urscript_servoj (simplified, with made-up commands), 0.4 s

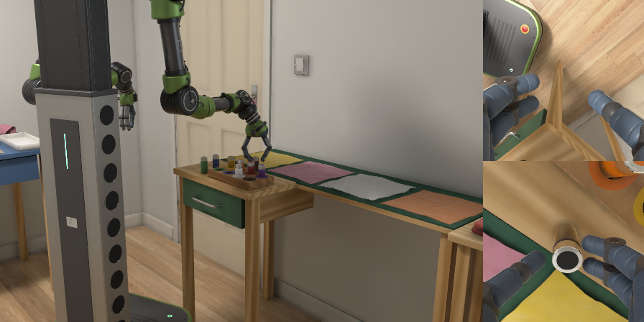R joints 8 1 88 -36 -71 -113, 492 -337 846, 0 1 -100, -37 93 1, 34, tips 0 -26 145, 12 25 146, -12 25 146. L joints -12 -25 129 -21 -70 -147, 360 200 953, 0 0 -100, 94 34 0, 45, tips 0 32 146, 12 -30 147, -12 -30 147. Torso joints 744. Base. Camera -1338 -1252 1337, 86 46 -24, 47 -88 0
right: servoj([0.1333, 0.0223, 1.5351, -0.6279, -1.2391, -1.9669])
right: rq_move(187)
right: set_thumb([0.000, -0.026, 0.145])
right: set_index([0.012, 0.025, 0.146])
right: set_middle([-0.012, 0.025, 0.146])
left: servoj([-0.2069, -0.4364, 2.2518, -0.3687, -1.2196, -2.5664])
left: rq_move(164)
left: set_thumb([0.000, 0.032, 0.146])
left: set_index([0.012, -0.030, 0.147])
left: set_middle([-0.012, -0.030, 0.147])
set_torso([0.744])
set_base([0.000, 0.000, 0.0000])

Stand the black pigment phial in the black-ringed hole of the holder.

right: rq_move(214)
right: set_thumb([0.000, -0.018, 0.145])
right: set_index([0.012, 0.018, 0.146])
right: set_middle([-0.012, 0.018, 0.146])
left: rq_move(163)
left: set_index([0.012, -0.031, 0.147])
left: set_middle([-0.012, -0.031, 0.147])
